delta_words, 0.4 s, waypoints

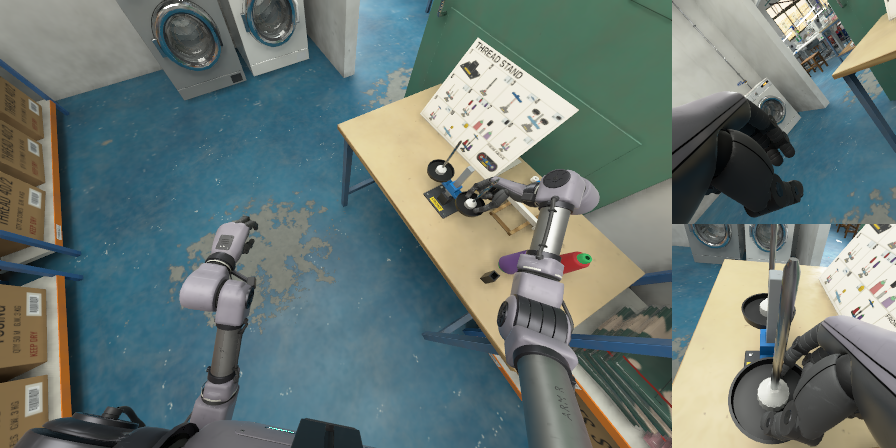R 442 627 347, -43 89 -11, -9 8 99, 24, tips 15 19 125, 23 73 126, 5 44 74, -11 40 66, -27 37 59. L -247 619 234, 1 90 43, -10 43 -90, 25, tips 15 -27 124, 22 -67 125, 5 -67 125, -11 -40 66, -27 -38 59. Base. Head 9 67. Camera 739, 0 92 40, 100 0 0

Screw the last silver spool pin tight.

R left 2 away 1 ccw 15 tipleft 1 close 24t500510500i499490500m500500500r500500500l500500500 L near 1 tipaway 0 close 1t500500500i500500500m500500500r500499499l500500500 B500500500
